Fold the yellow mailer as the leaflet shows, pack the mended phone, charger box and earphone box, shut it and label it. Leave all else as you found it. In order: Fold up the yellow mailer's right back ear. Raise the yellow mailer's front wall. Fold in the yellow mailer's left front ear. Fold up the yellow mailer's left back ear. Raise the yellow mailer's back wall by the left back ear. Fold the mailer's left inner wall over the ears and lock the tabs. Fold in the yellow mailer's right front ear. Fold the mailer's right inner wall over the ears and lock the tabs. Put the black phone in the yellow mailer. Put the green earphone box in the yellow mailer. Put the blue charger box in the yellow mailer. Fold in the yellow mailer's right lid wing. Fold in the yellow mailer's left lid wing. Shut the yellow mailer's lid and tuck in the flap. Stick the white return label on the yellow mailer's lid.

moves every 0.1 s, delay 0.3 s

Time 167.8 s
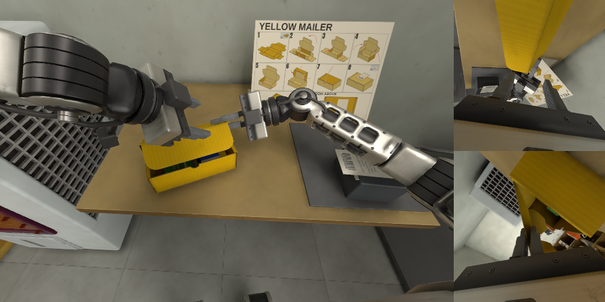C550 R490585338404527498523577440007e593574287 L487566322546570554469456584058e393509277 E494550

L496521510498497505500
L495515513498496506500
L497507508500495509500
L499501501502495512500e522487514
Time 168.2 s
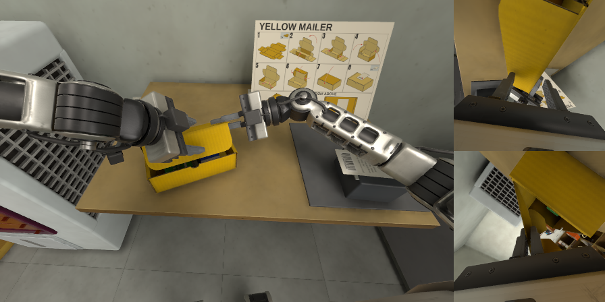C550 R490585338404528498523577441007e593574287 L483580323542573553470456584058e392516279 E494550

L501498499502497508500
L500499500501499503500
R501502499 L500500501
L500500501501500500470
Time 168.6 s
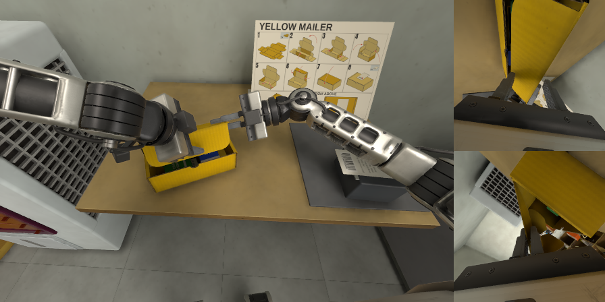C550 R490585338404527499523577440007e593574287 L482582325528578556471451582058e399514284 E494550

R501502499498500500500
hold
L501502498499500500500
hold
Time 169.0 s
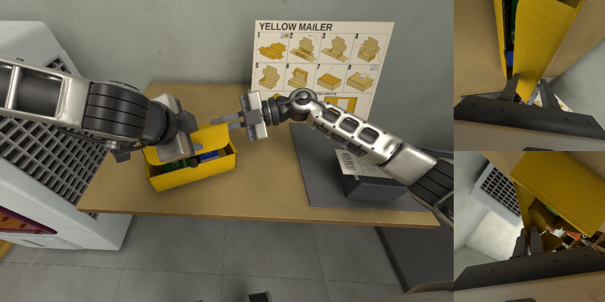C550 R490585338404528498523577440007e593574287 L482582326527577558470450581031e400513285 E494550

hold
R502505498505501503500 L502512494500499503500
R503511495513501506500 L503521491501497507493
R503513495516501507500 L503525492501496508500
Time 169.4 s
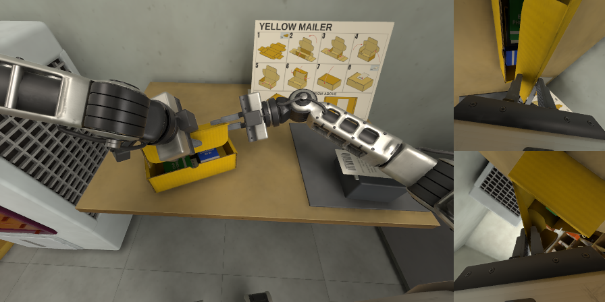C550 R490585337404528498523577440007e593574287 L482582326526577558470450581030e400513285 E494550

R502511496514500506500 L502523494501497506500
R501506498508500504500 L500517496499498503500
L499510498498499501500
L499507499
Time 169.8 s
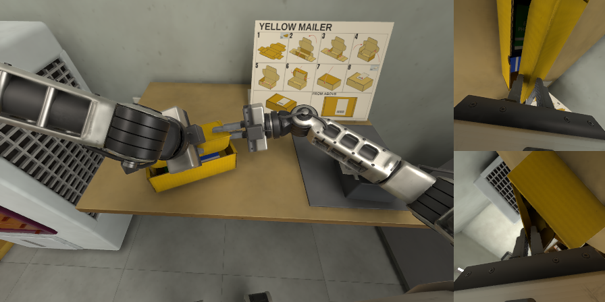C550 R491590335402520504517589458008e593579281 L483588324517577562472444578025e406515289 E494550

hold
hold
R500500500500500500500 L500500500500500500500
hold
L500502500
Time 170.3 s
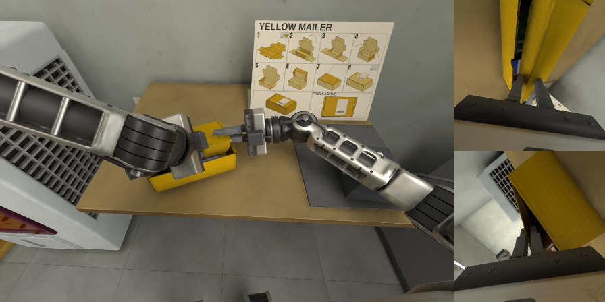C550 R491591335402518505515592464008e593582278 L483589323515577562472443577025e409517291 E494550

R500502500
hold
L500504500498500500500
R500500501496500500500 L499506501496500499500
R501499501494501501500 L499507502495500498500
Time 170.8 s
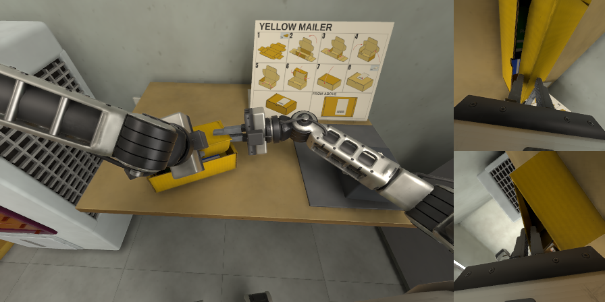C550 R491591335402518505515593465007e593582278 L483589323515576563472442577025e409517291 E494550

L498507503
hold
L499507501498500500500
L499507501
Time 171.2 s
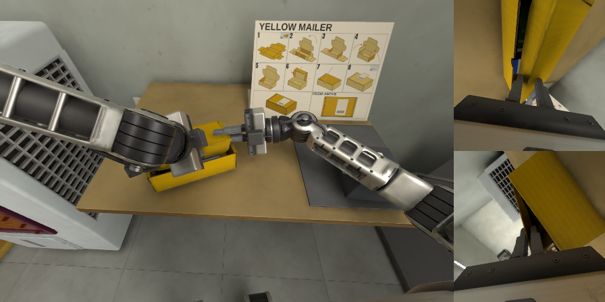C550 R491591335402518505515592463008e593582278 L483589324516578560471445579025e408517291 E494550

L498507502496500500500
L496507506490500499500
L495507507485499497540
L497507500483499495540
R501499499497499500511 L502505493484500494533e495498496
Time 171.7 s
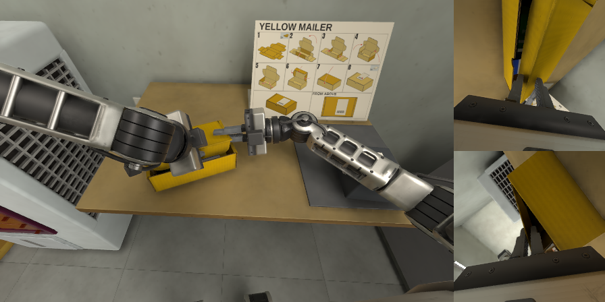C550 R491591335402518505515592463008e593582278 L483589324517579559472446580025e408517291 E494550

R501501499 L504501493491500496500
hold
hold
R499500501502499499505
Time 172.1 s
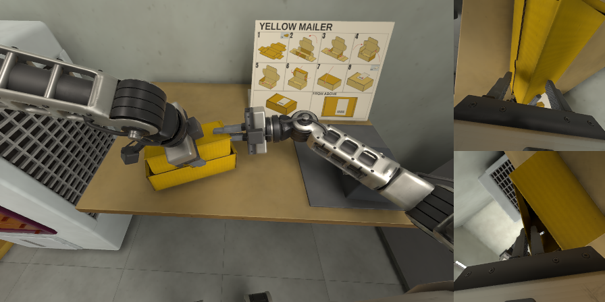C550 R491590335402518505514591461018e593582278 L482591323522589540469467589070e405515288 E494550

R499502502506497494500
R498503502509495489508
R500503501509494485500
R505501500507494484500
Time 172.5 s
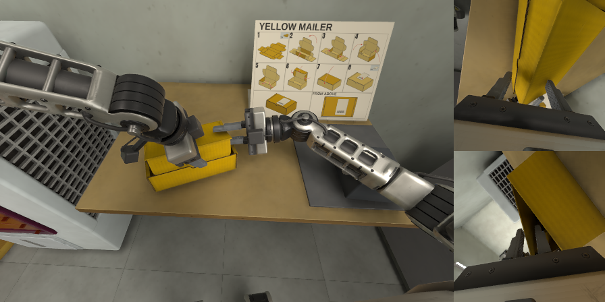C550 R491591335402518504515591461024e593581279 L483591323522589539468469590070e404515288 E494550

R515497502506494485500
R524493506505494486500 L500502499498500500505
R532487510505494486500 L501504496495500498500
R532486512504495488500 L502506494492500497500
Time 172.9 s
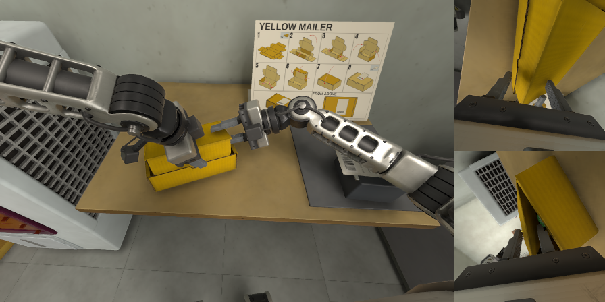C550 R492592336407538499536590475032e594575285 L483591323523589539468469590070e404515288 E494550

R519491507502497493500 L503509493491500497500
L503512493491500497500
R500500500 L502512494491500496500
L501511495491500496500
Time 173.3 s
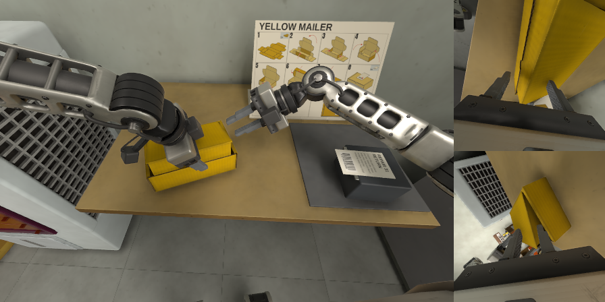C550 R504587339417556495556582485032e598565289 L483592321524591533468476591075e404516288 E494550

L501509497491500497500
L501507498492500498500
hold
hold
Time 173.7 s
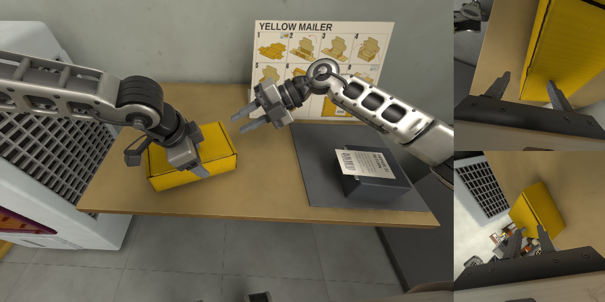C550 R506586340418557495557581486032e598564289 L484597319529593520467490594075e403520288 E494550

hold
R509498496500499492503 L491492503498501499460
R518496492499499485500 L481480507497501500460e484491487
R522493491499499482500 L469479513498500500460e481490483
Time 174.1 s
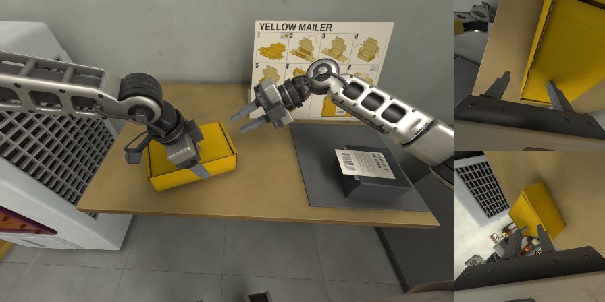C550 R506586340418557495557581486032e598564289 L484597319531594515466496594075e403521289 E494550

R523494490500499481500 L461487516498500501465
R523494491500499481500 L456492519
R523495491499499482500 L456493518499501501500
R523494490499499482500 L456494518498501501500
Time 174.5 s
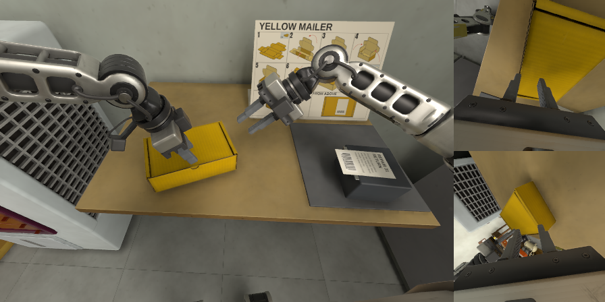C550 R512584337430571493571569486035e601558290 L476591321531594513467498594023e397519284 E494550

R523495490499499482500 L460494517
R523495491499499482500 L475496510
R524495491499499482500 L491499503
R524495490500499482500
